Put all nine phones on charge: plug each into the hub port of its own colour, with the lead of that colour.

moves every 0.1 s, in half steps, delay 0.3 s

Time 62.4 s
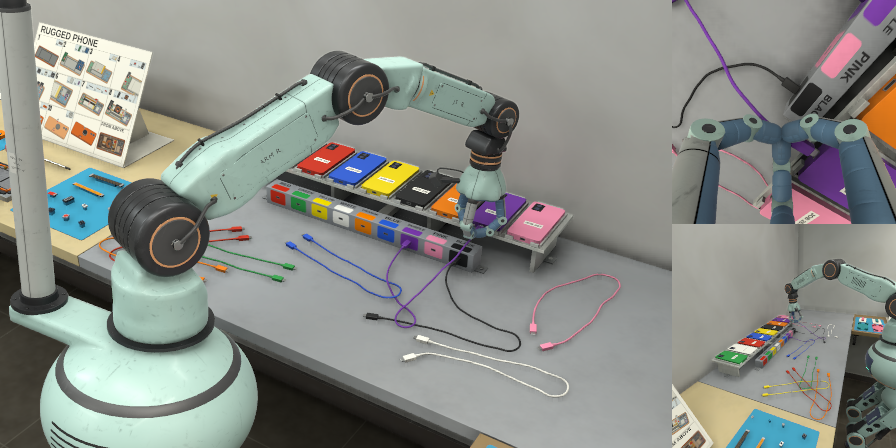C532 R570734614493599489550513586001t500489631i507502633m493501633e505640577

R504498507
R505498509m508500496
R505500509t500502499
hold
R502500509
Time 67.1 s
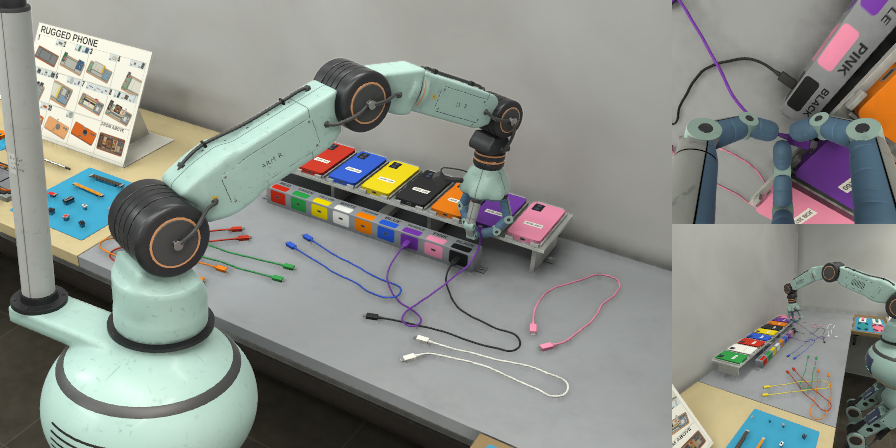C532 R571734615493599489550513585013t500485633i512507633m487506633e507643578

R497502503512496489500
R497502500516496488500
R497504500519496485500
R499502501516496485500m506509499
R499500501512498489500m505508500
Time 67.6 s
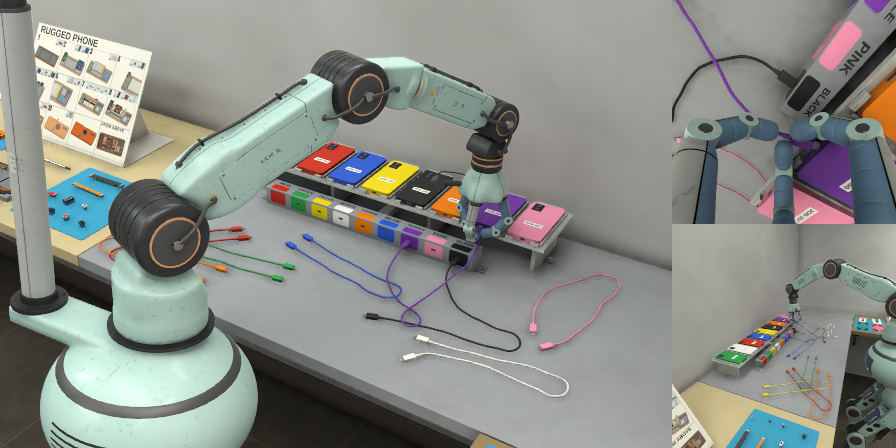C532 R571735615498600493550507586012t500486633i513507633m489507631e505638576

R500498503506498495500m504507500
R500498503m503507500
hold
Rm502506500
hold
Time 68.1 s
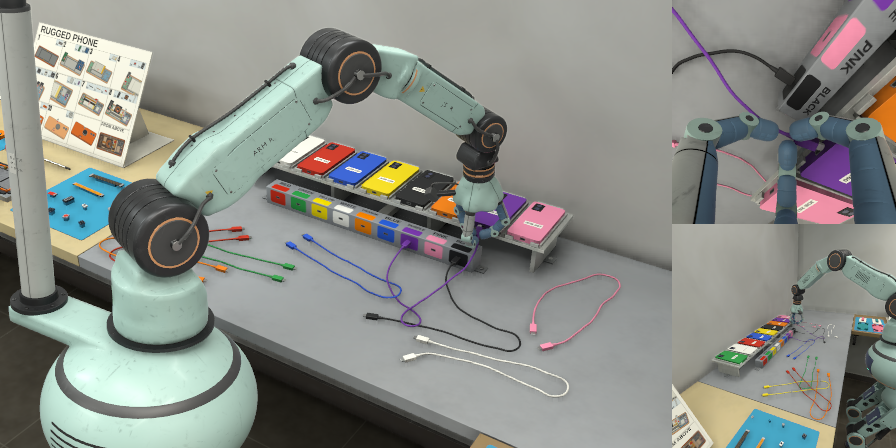C532 R571736614507600505548492588012t500486633i513507633m491509632e502628573

R501498501500500500500m501505500
R500498497497502503500
R500498494491504505500m501504500
R502500493488504505500
R502500493491504505500m499500501
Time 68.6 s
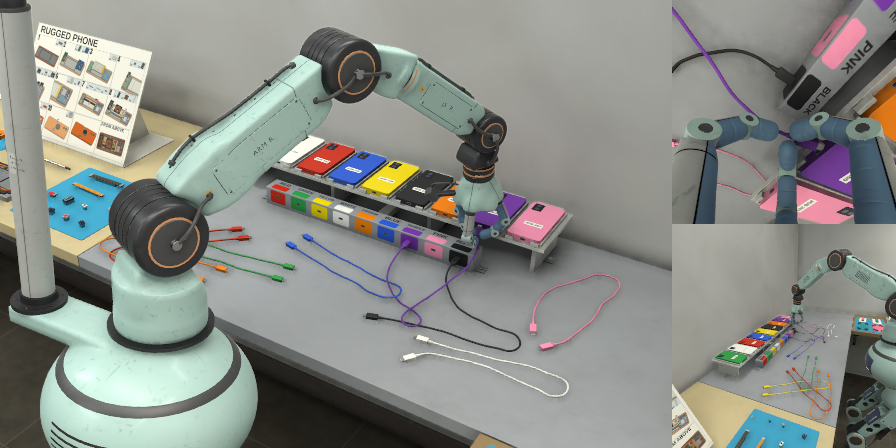C532 R571735614507600505548492588013t500486633i513507633m490510632e502628573

Rm497495501
Rm497494501
Rm498495500
hold
hold
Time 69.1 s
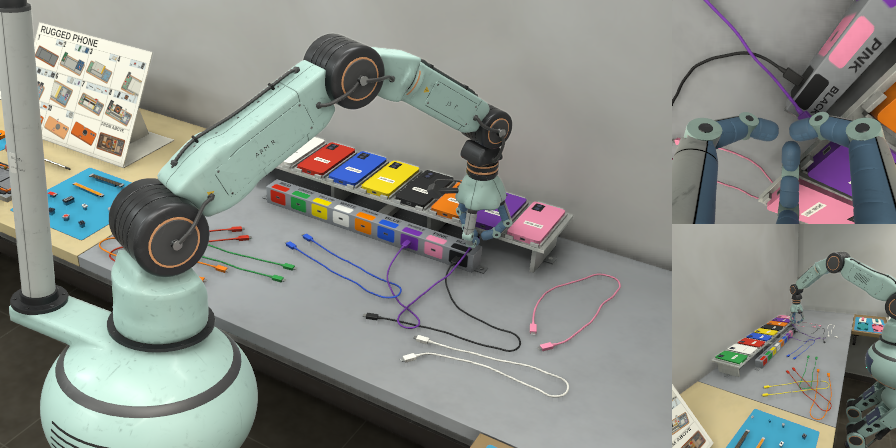C532 R571735612503600498551500586014t500486633i513507633m490512633e503631574

hold
R499500501501502499500t500498500i501501500m498500500
R494500503506506497500
R489498502513512493500t500499500
R484496501519516491500
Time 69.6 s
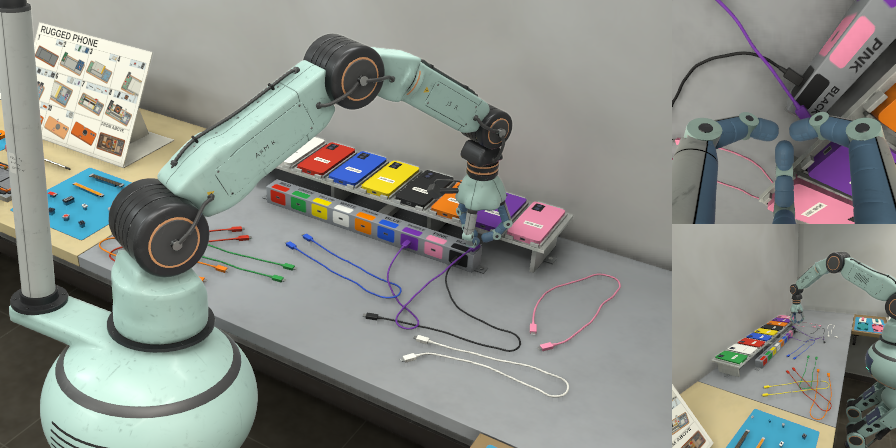C532 R571735612503600498551500586013t500486633i513507633m488508633e503631574

R484496501522520491500
R484496501524522491500
R490498501519516494500
R494498500511510498500
hold
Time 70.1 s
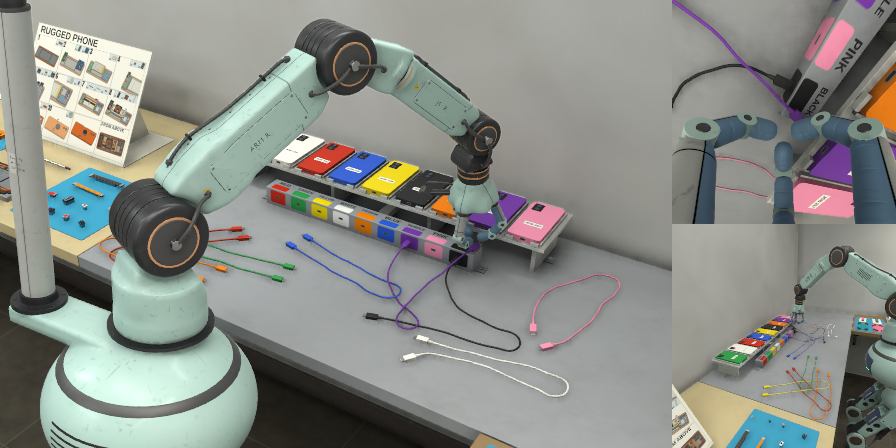C532 R569735613510599511560485578016t500484633i513508633m486508633e500623571

hold
R500502500500500500500
hold
hold
R500506500
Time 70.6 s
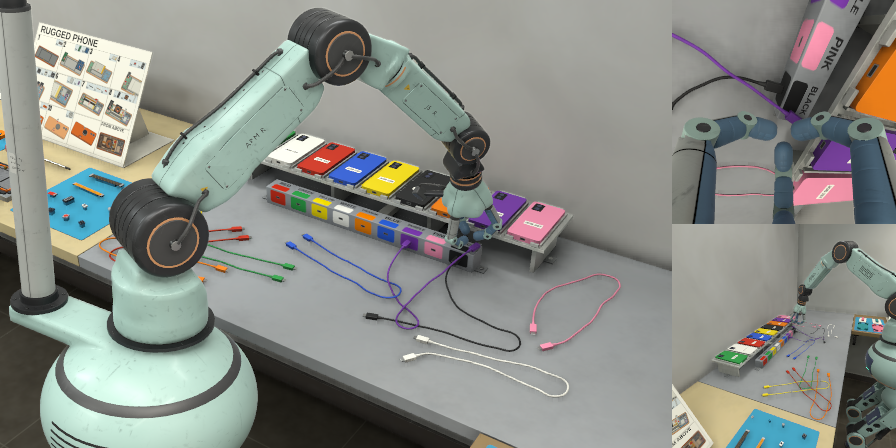C532 R567734613514597520566476571016t500484633i514508633m486508633e498619569

R499512501
R498520504499496501500
R498524504496496501500
R500528503494496503500
R501528504494494503500
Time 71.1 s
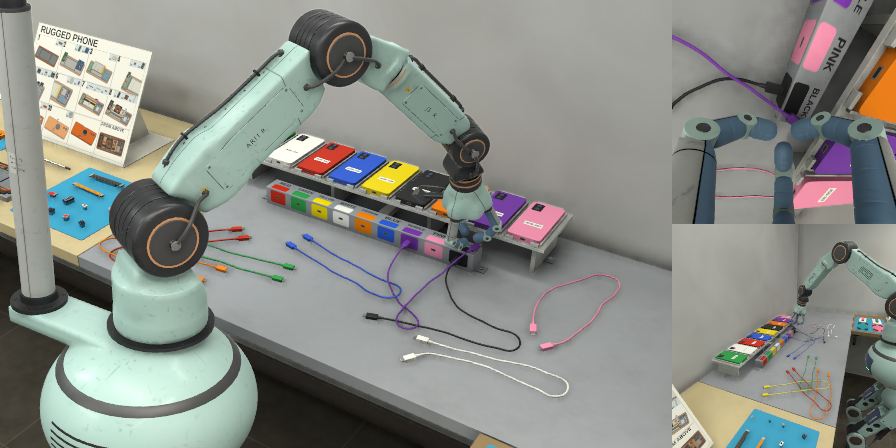C532 R567736614514597520567476571016t500484633i514508633m486508633e498620569

R501522504
R500514503499498501500
R500510500
R500510500
R500506500
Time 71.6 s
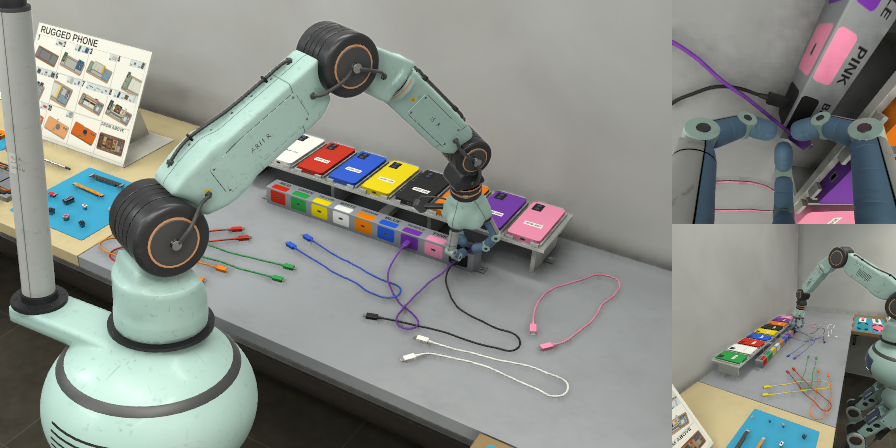C532 R567743615512598516564480574016t500484633i514508633m486508633e501626572

Rt500505500i496497500m505498500
hold
Rt500505500i496497500
Rt500505500i500501500m499501500
Rt500505500
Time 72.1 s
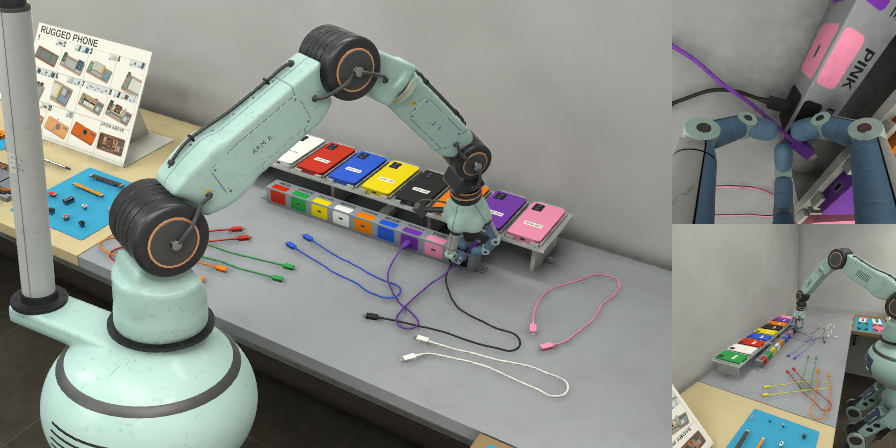C532 R567744615511598516563481575014t500485633i513508633m487507633e502627572

Rt500506499
Rt500506499m499501500
Rt500506499i501500500
Rt500504497i496497498m505497498
Rt500509492i488493492m512493492
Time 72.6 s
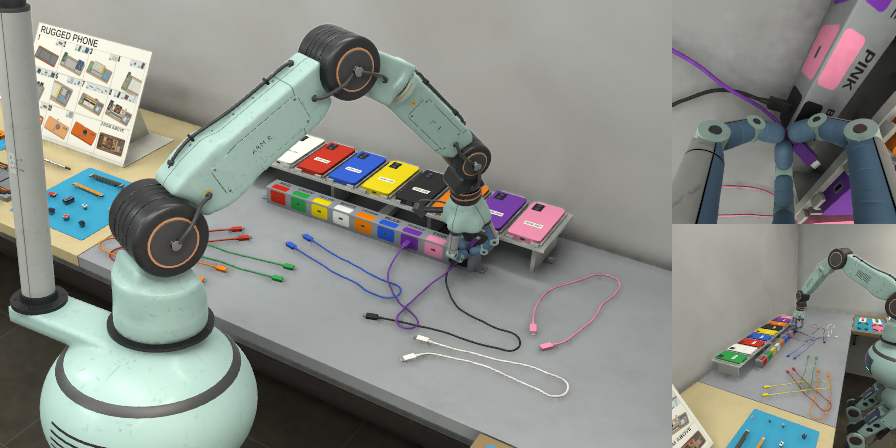C532 R567744614511598516563481575007t500492634i511507633m488507633e502627572

Rt500514488i482490486m518490486
R501496501t500514488i483490486m516491486
R500492500m515492487
R497486494
R492482488499500501500t500512491i485491489m514493489
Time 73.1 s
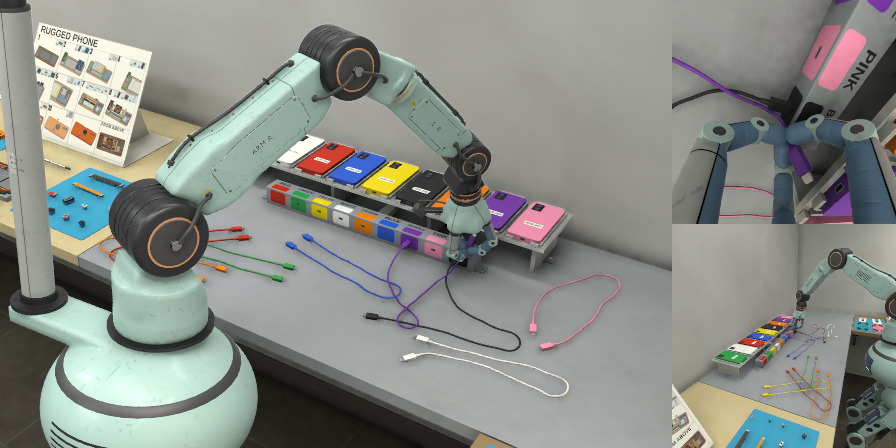C532 R567745614511598516563481575000t500495633i509505631m492504631e502627572

R491476487487494509500t500508493i490493493m509496493
R493472490475490515500t500507495i492495495m507497495
R497482494483494511500i491494494
R500494497494498503500t500509493i489493493m510495493
Rt500507495i492494495m507497495
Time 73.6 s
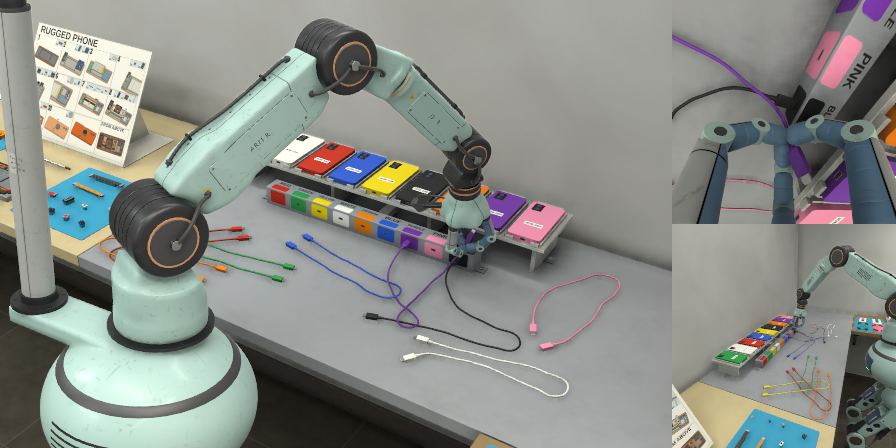C532 R565740612508599512562485577000t500496633i508506631m492504631e500624571

R500500500
R500500500499500501500
R505502490498504504500
R509504478498510507500
R517506460497518511500
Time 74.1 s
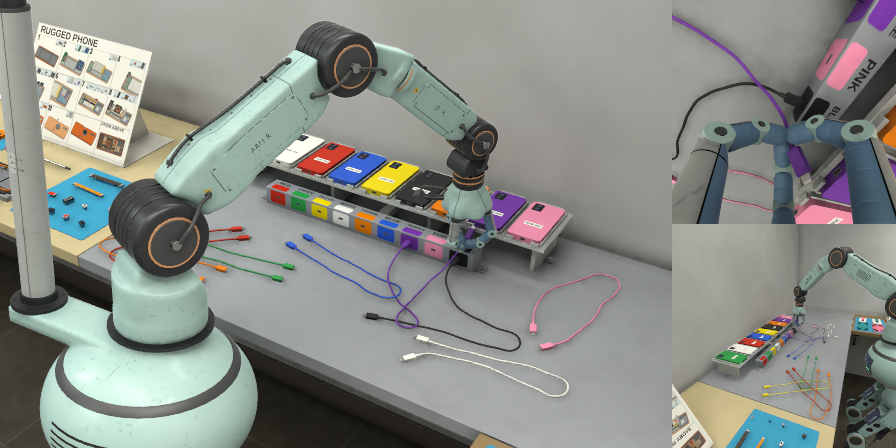C532 R565738611504600505561494579000t500496633i508506632m492504632e501626572

R523508449494524517500
R526514443489532521500
R526520443486536524500
R526530446483536523500
R526536452482536522500
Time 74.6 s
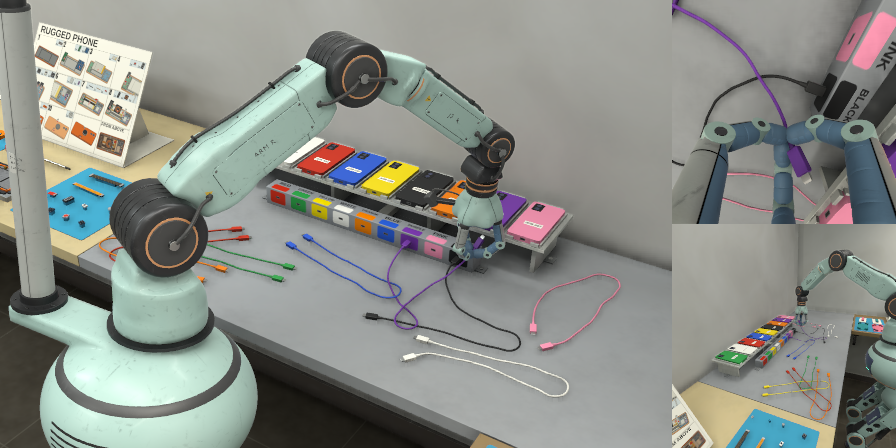C532 R568739603495600501571503571000t500496633i508506632m492504632e505630569

R524542461482536522500
R524544473482532519500
R519536485485524514500t500509493i490493493m509496493
R510524496491514508500m510495493
R503512500t500502495i495496495m505498495
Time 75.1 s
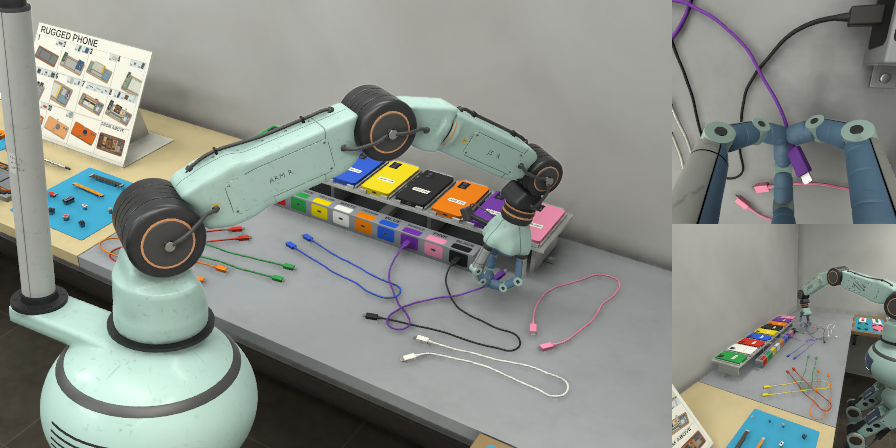C532 R574747589472596492587529540000t500496633i508506632m492504632e518653564

R500504500500502500500t500490500i504501499m495504499
Rt500485500i511506501m488508501
Rt500485500i513507502m487509502
Rt500488500
Ri504502501m496503501
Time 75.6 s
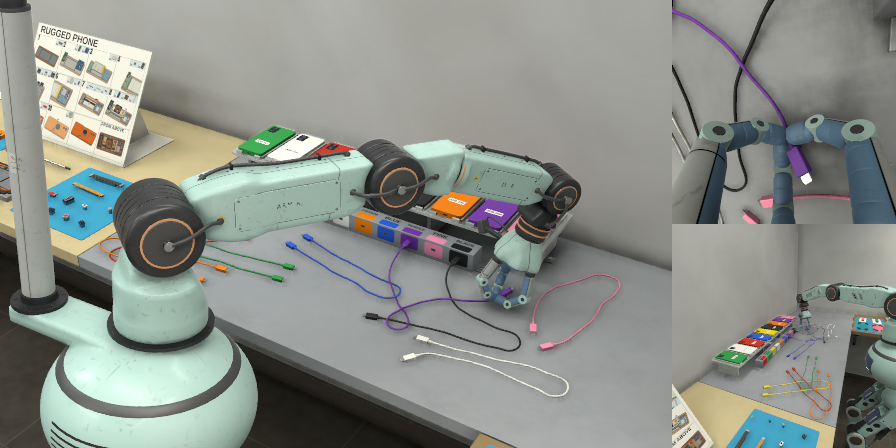C532 R576753586464593489589538527002t500494632i509505630m491504630e521672563

Rm499501500
hold
hold
R500498500
R497490500
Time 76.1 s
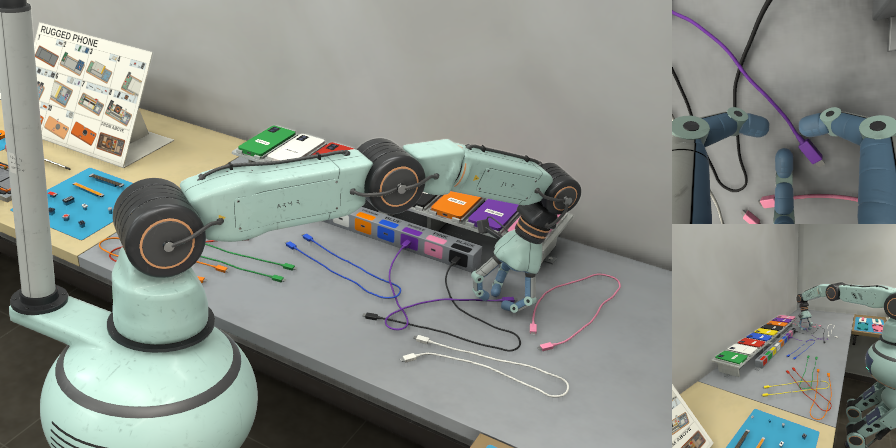C532 R576753586464593489589537527032t500476633i521512633m479512632e521672563

R496482498t500506500i495498500m504497500
R497480500500502497500
R500484500500502492500t500505500i495497500
R501480499501504486500t500504500i496497500m504498500
R503474497504508480500t500500499i498498498m502499499
R505474493507510475500t500504497i493496495m507496496
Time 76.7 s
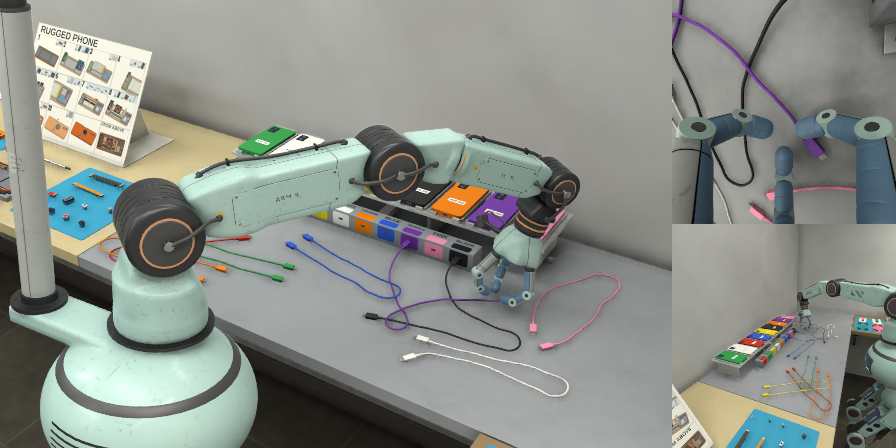C532 R576750586466593490590536526024t500481633i517510633m482510632e520666563

R507476490505510470500t500500499i497499499m502499499
R510480488505510470500t500504498i494497497m505497497
R510484488507510475500t500498502i503502503m498501502
R510490491506508480500t500501500i499499500m502499500
R507494493503504486500t500499502i504502503m498501503
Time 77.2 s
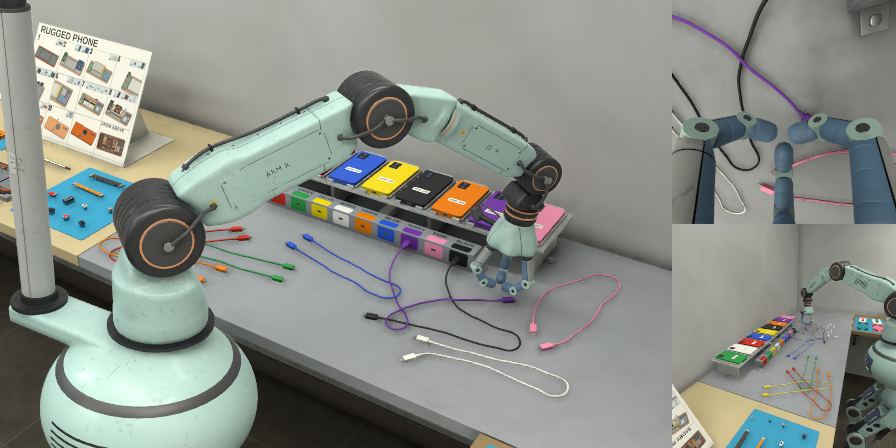C532 R578744585487599496597514520013t500484631i511507630m487507630e515642562

R503498497
hold
hold
R495522513500506500500
R490546525500512500500
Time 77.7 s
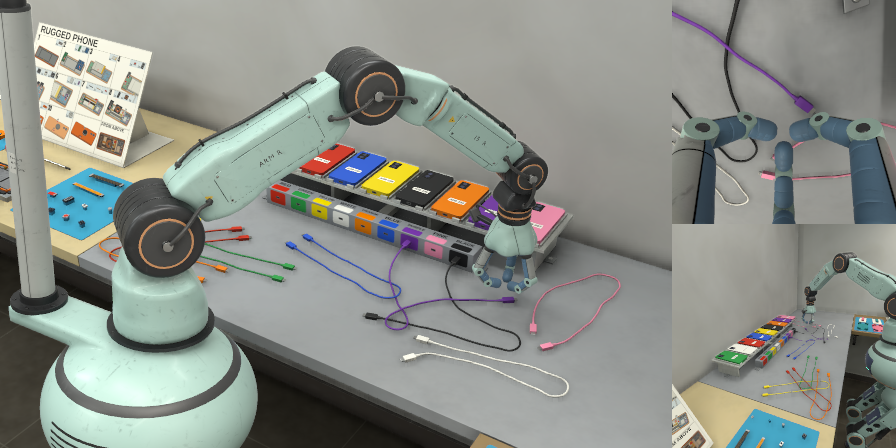C532 R580742583500600500599500515014t500484632i513507632m487507632e511632560

R492556524500514500500
R495556518500514500500
R497544508
R499528501500504500500
R500514500
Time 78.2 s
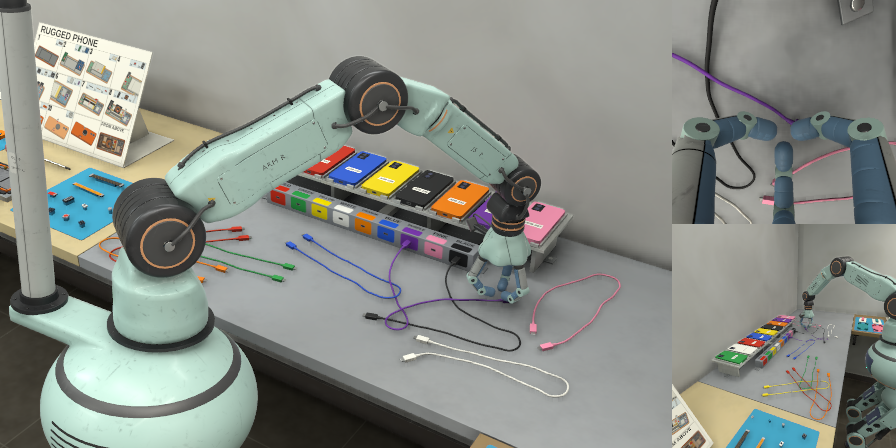C532 R579751588500600500600500507016t500484633i514508633m487508633e512637563

Rt500498502i496497500m504498500
Rt500498502i496498500
Ri496498500m504498500
Rt500498502i496498500m504498500
Ri496498500m504498500
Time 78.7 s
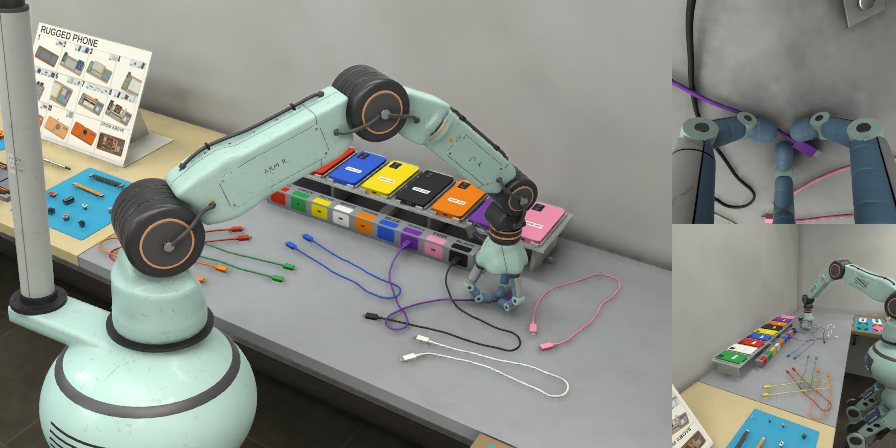C532 R579755588500600500600500504013t500484630i512507632m488507632e514641564

Ri496498500m504498500
Ri496498501m504498501
Rt500501501i497499498m503499498
Rt500502501i495499497m505499497
Ri495499497m505499497
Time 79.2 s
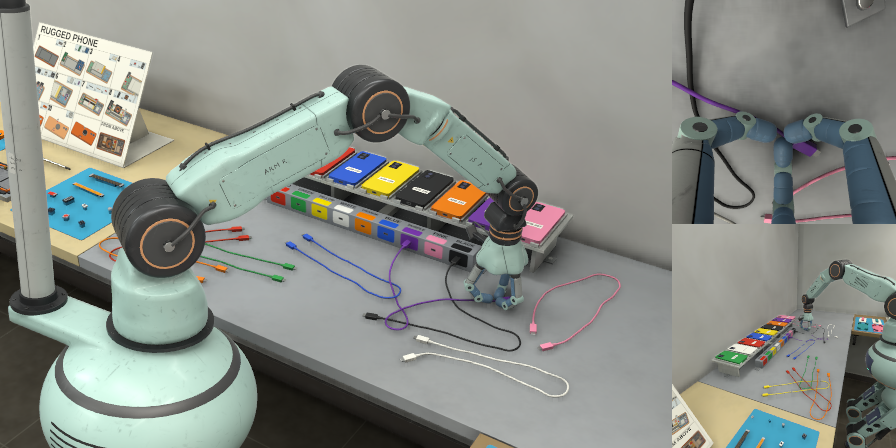C532 R579755588500600500600500504008t500484630i509504632m492504632e514641564

R501508499t500502501
R501502499
R503492500
R503484500
R500478500t500502500i495498497m505498497
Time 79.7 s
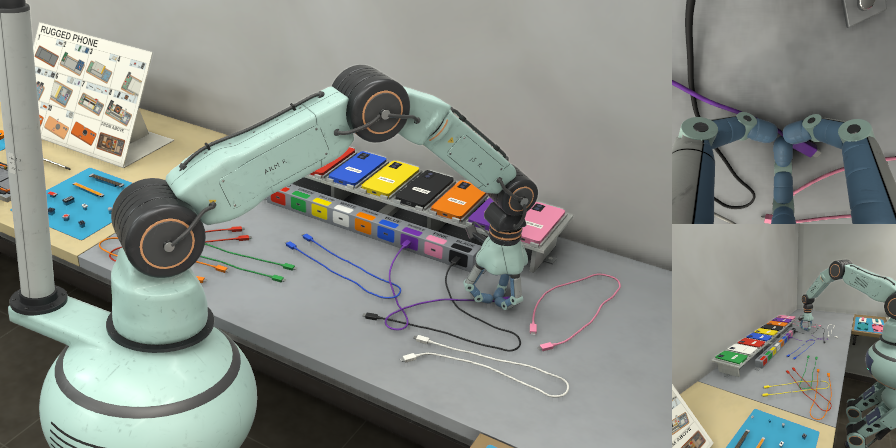C532 R578755588500600500600500504006t500485630i508504632m493503632e514641564

R499472499
R500472500
R500482500i494498497
Rm506499497
Rt500501499
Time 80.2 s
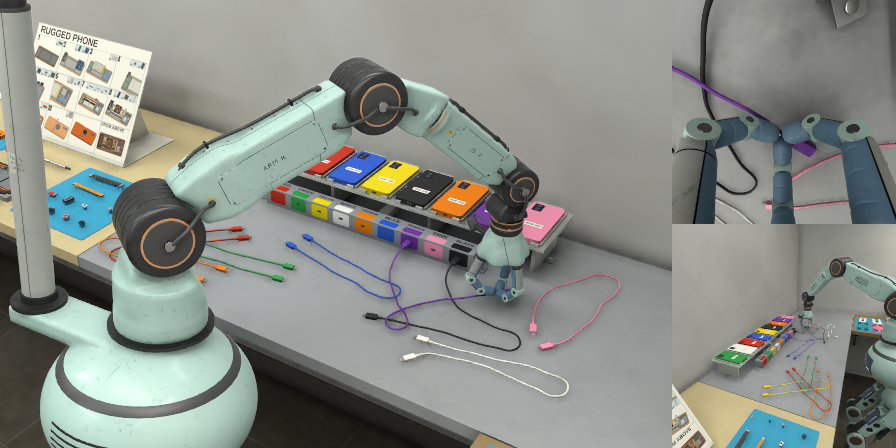C532 R579750588500600500600500504004t500486631i508503632m493502632e512637564

hold
R500500500500498500500t500502500m506499497
R494496508500492500500t500501500
R485492516499486501500m506499497
R475482529497474503500t500501500
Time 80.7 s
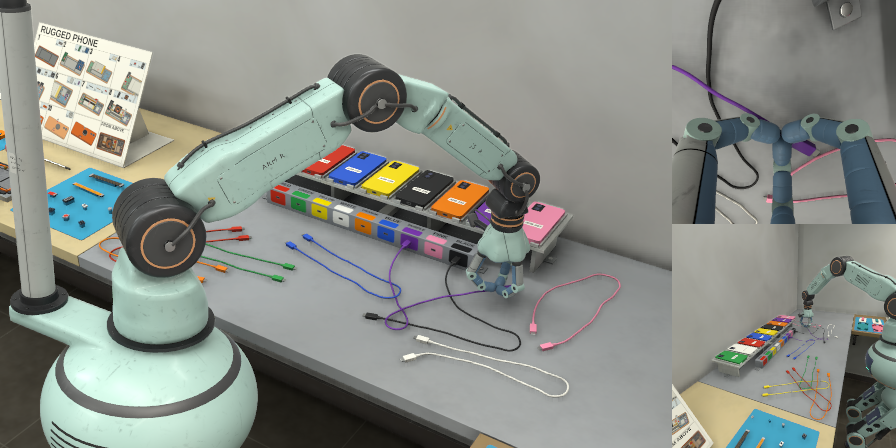C532 R579749588500600500600500504003t500487630i508502632m493502632e512636564

R467470538497460503500
R463460542496448504500
R467458538495444507500i493498497
R471456540497442508500m507498497
R476458544497440508500
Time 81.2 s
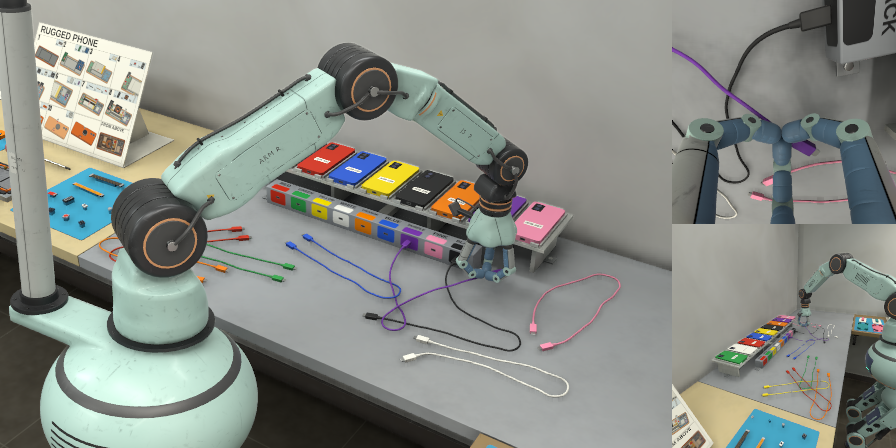C532 R574744594499600498597502525002t500488631i508502632m493502632e508633567

R488472546497442508500t500501500
R502490550497448508500m507499496
R510502537498462507500i492499496
R509506522500476503500t500502500
R505504509500488500500t500502499
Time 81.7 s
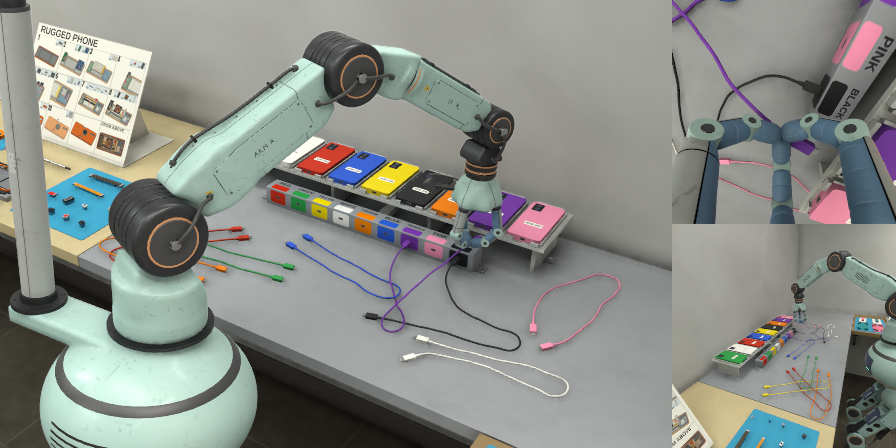C532 R567733607495599492565510575002t500488631i508501633m493501633e503630573

R501502501i492498495m508498495
hold
hold
R507496510503500503500
R509494519504500504500
R508498514
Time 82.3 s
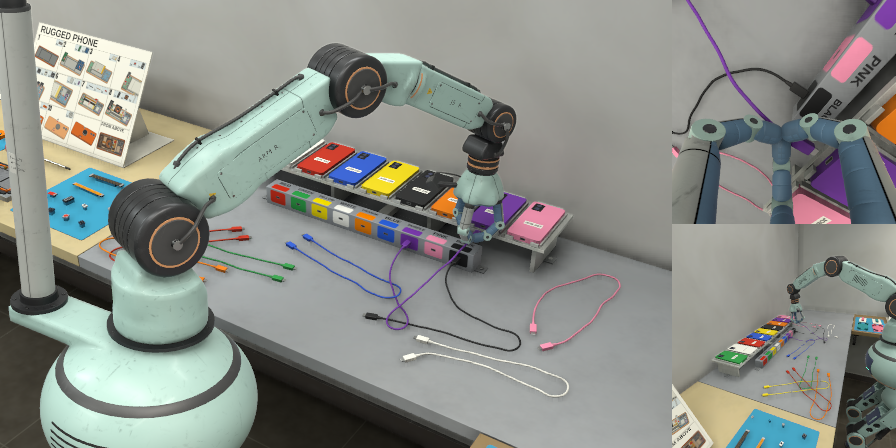C532 R568734611494599490552512585001t500490631i507501634m493501633e505636576

R507502507501500501500
R506504503
R506504503
R504502504
R503500506
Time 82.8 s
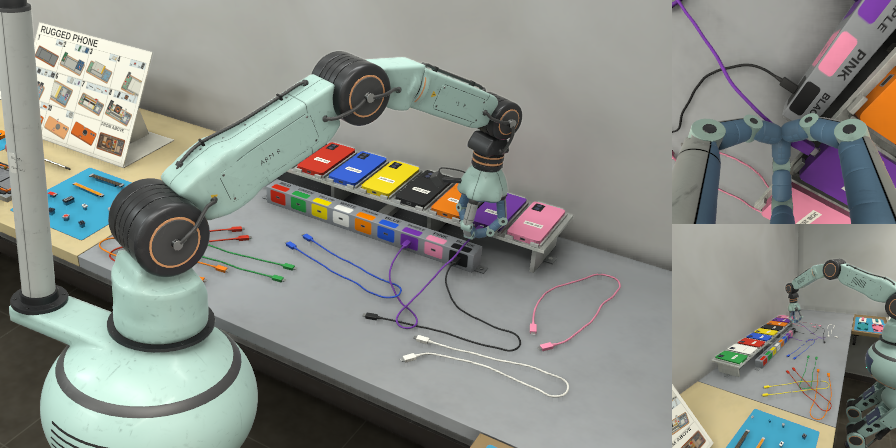C532 R570733614492599492552511585001t500490631i507501634m493501633e506640576

R503498506
R504500507
hold
hold
hold
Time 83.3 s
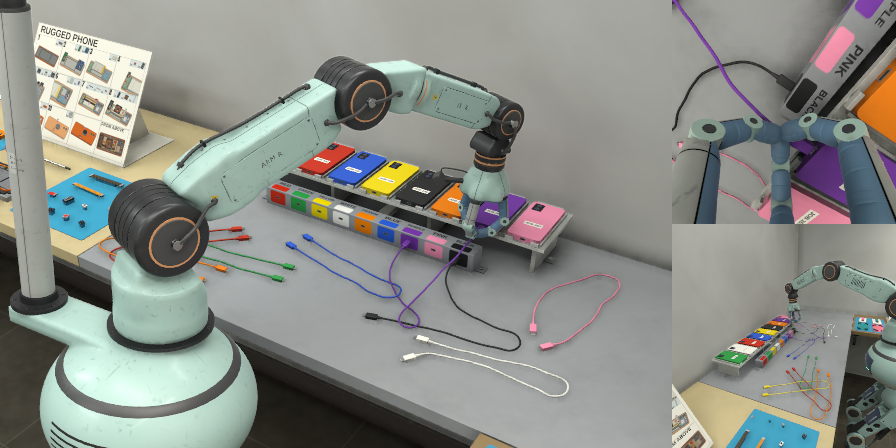C532 R571734615492599492552511585001t500489631i507500633m493500633e507642577

R503498503
R504498504
R503500506
R504500507m508500496
R505498509i492500496
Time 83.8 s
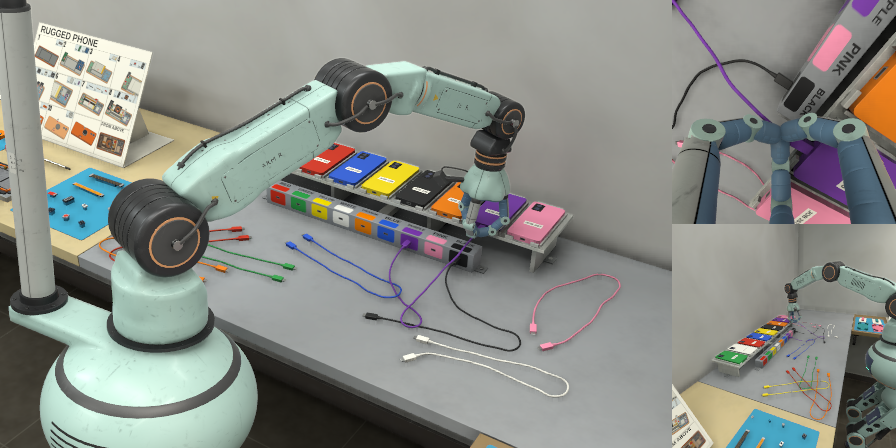C532 R571734616492599492552511585001t500489631i507500633m493500633e507643577

R507498507
hold
hold
R504498507
hold
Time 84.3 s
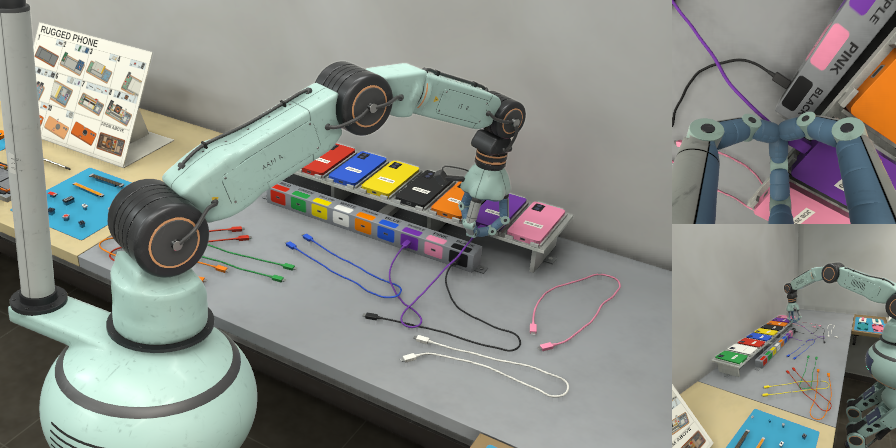C532 R571734616491599492552512585002t500488632i508498633m493498633e507644577

hold
R501498501
R499498499
Rt500502499i496501497m505503497
R501500499t500499500i502504498m498504498
Rt500498501i505506499m494507499
Rt500497501i506507499m494507499
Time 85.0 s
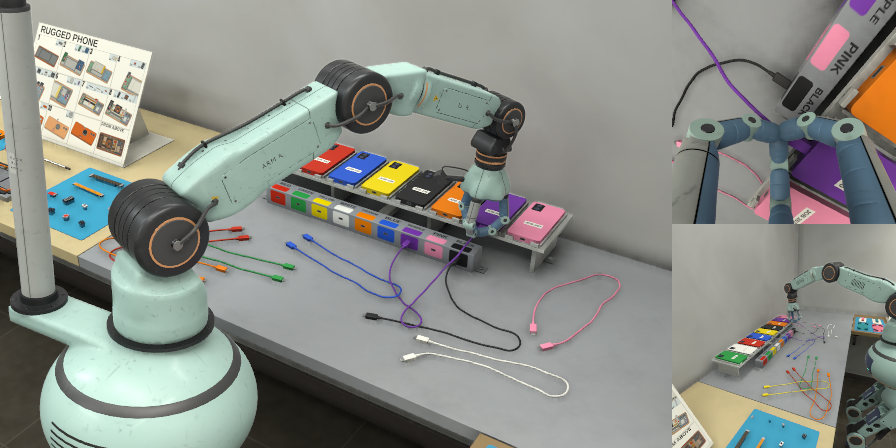C532 R571734616492599492552511585002t500488632i507499634m493499634e507643577

Ri505507500m495507500
Ri503507501m497506501
Ri501505501m500503501
Ri499502500m501500500
Ri499499500
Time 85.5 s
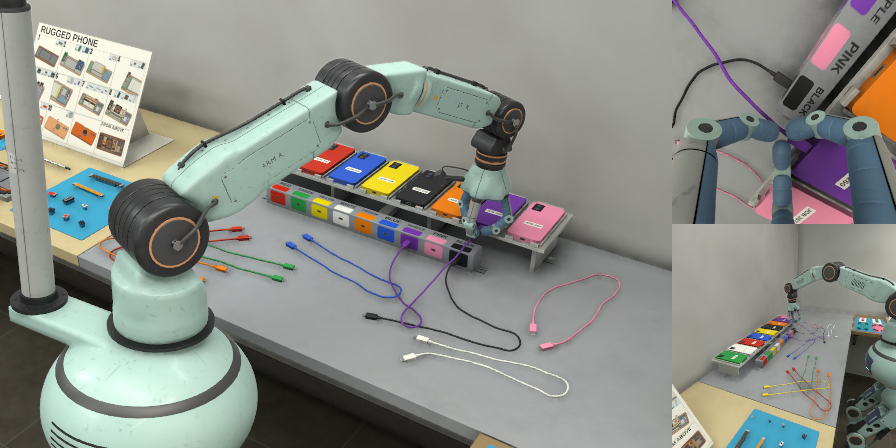C532 R571734616492599492552511585012t500486632i513505632m487505632e507643577

hold
Ri499498500
hold
R500498500i499499500
R500492500m501500500
R496486501500498500500i498499500
R483480505500494500500
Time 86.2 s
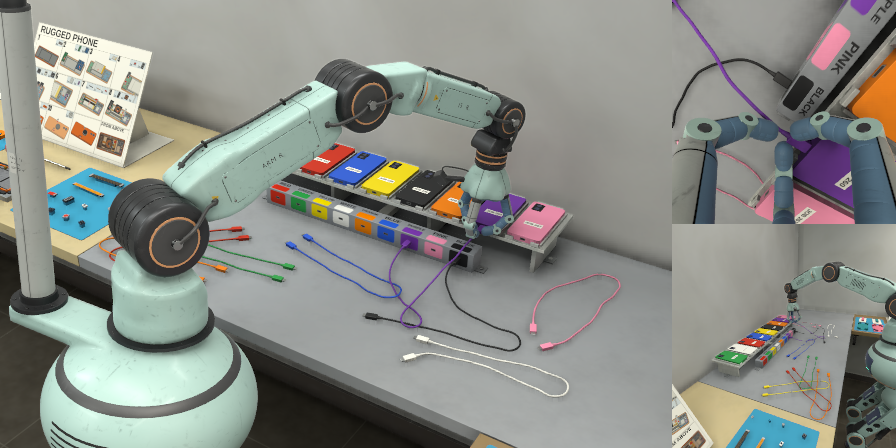C532 R571734616492599492552511585014t500485632i513507633m487507632e507643577

R466476513501488501500
R434476526503476500500i500501500
R401478537506464500500t500499500i502501500m498501500
R385486541506456500500
R385496541506452500500i502501500
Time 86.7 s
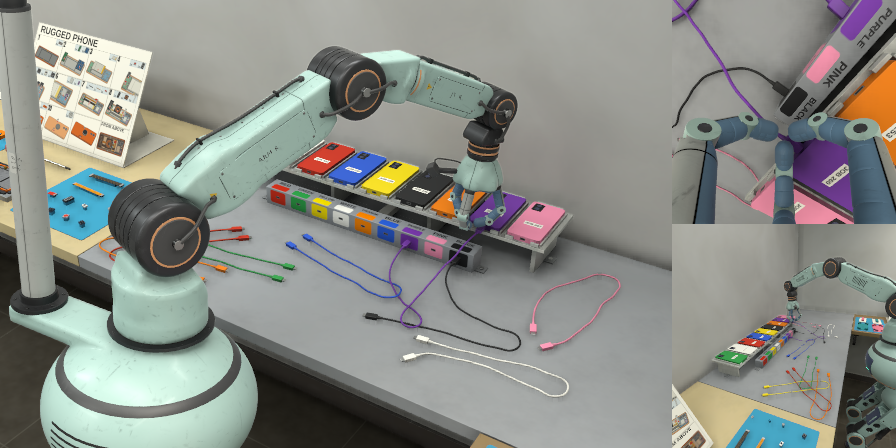C532 R567730618492599492548511587012t500485632i512507633m488507633e504638578

R388502541507450502500
R389506539507448502500
R388516541506448500500
R389528539506448500500
R394536538506448500500
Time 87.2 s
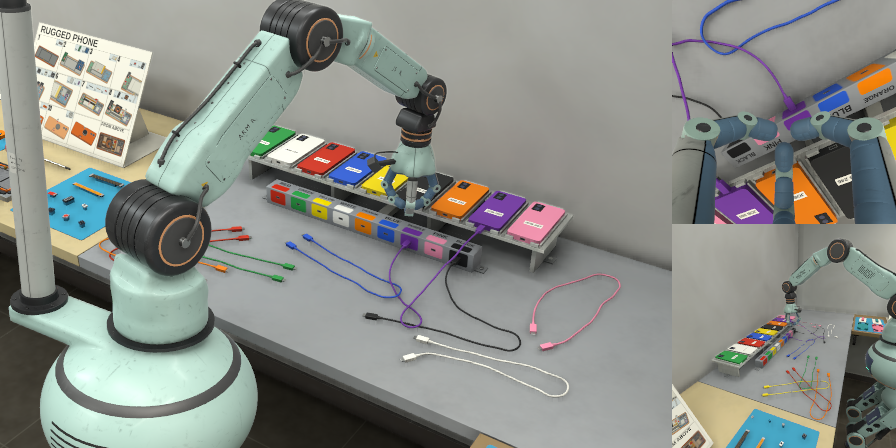C532 R535727630495600495503505600016t500484632i514508633m486508633e487619581

R397540538504450499500
R402540536504450499500
R411536533504454499500
R435526524504466499500
R460516515503478500500
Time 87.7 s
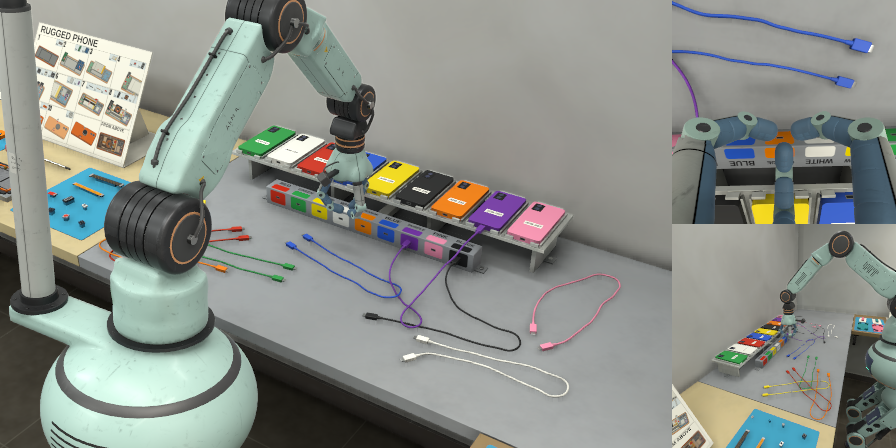C532 R505736641499600498454501589016t500484632i514508633m486508633e473614588

R481508506
hold
R500500500500500500500
hold
R500502497
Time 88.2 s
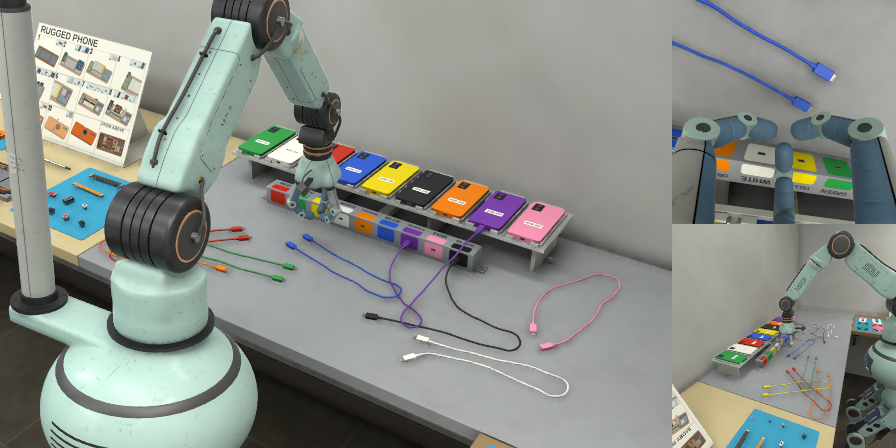C532 R492742646500600500435500576016t500484632i514508633m486508633e467615592

R495522488
R489544480
R491556481500502500500
R495554488
R498544491
R499528496
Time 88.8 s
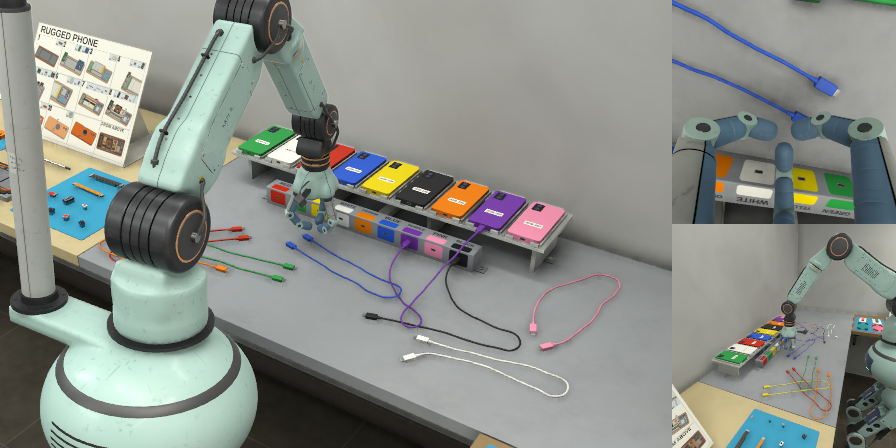C532 R490748643500600500435500576016t500484632i514508633m486508633e467617594

R500514500
R499508501t500498502i496497500m504497500
hold
Ri496498500
Rt500498502i496498500m504498500
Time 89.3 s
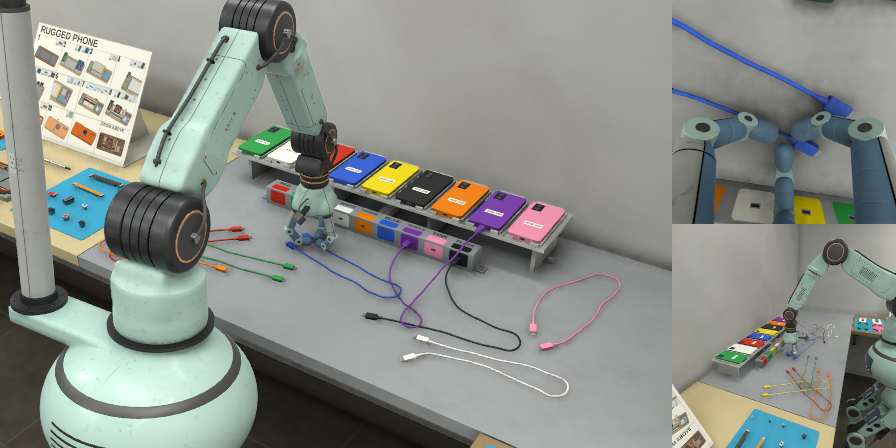C532 R490756642500600500435500576015t500485630i514508632m486508632e469622597

Ri496498500m504498500
Ri496498500m504498500
Ri500501500m504498500
Rt500501501i497499498m503499498
Rt500502501i495498497m504498497
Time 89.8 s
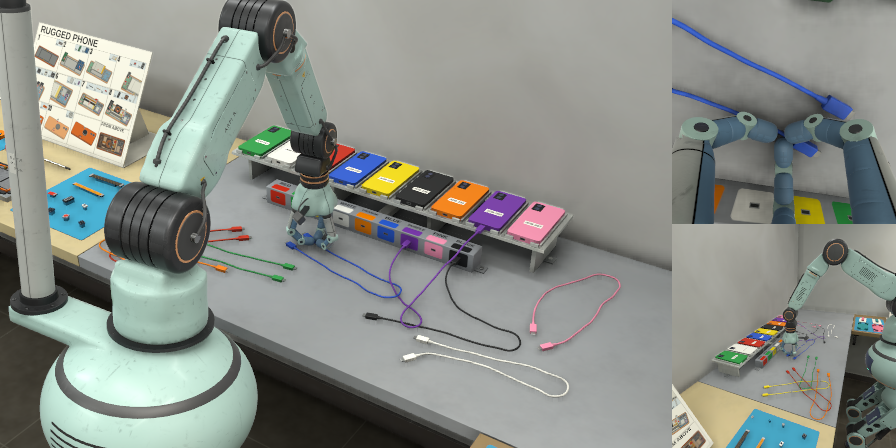C532 R490756642500600500435500576008t500484630i509505632m491505632e469622597

hold
hold
R499498501t500501501
R499490501
R500482500t500502500i495498497m505499497
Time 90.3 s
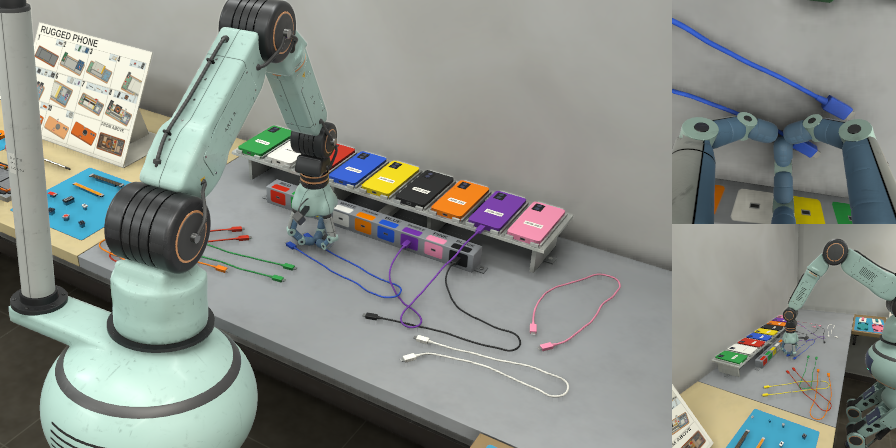C532 R490756642500600500435500576006t500485630i508504632m493503632e469622597

R500476500
R500474500m505499497
R500472500i495498497
R500482500
R500494500
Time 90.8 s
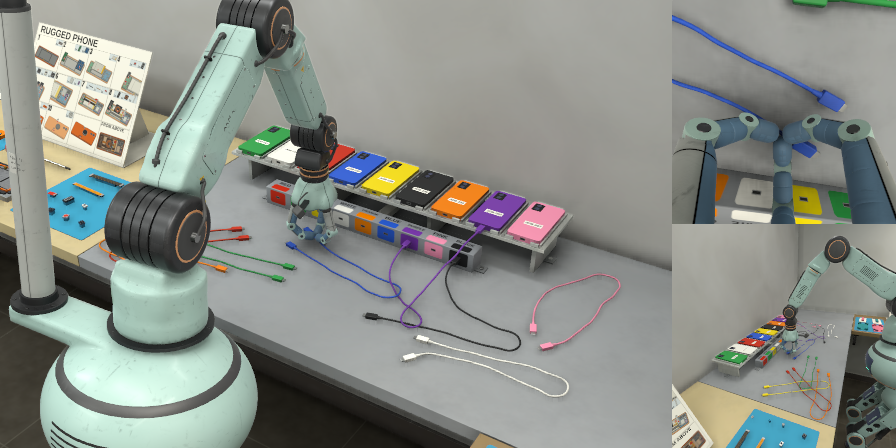C532 R490751642500600500435500576004t500486631i508503632m492503632e468619595

Rt500502499
hold
R501500499
R509496495500506500500t500501500i494498497
R517492489500516500500m506499497
R529488479499530501500
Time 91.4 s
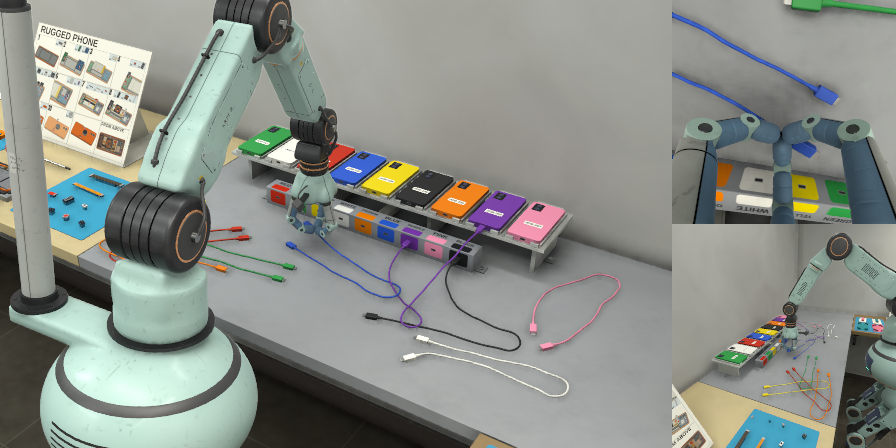C532 R490748642500600500435500576003t500487631i507503632m492502632e467617594

R542484469499542501500
R550486465497552500500m506499497
R551492464497560500500t500501500
R551498464497564500500
R552502465497562500500
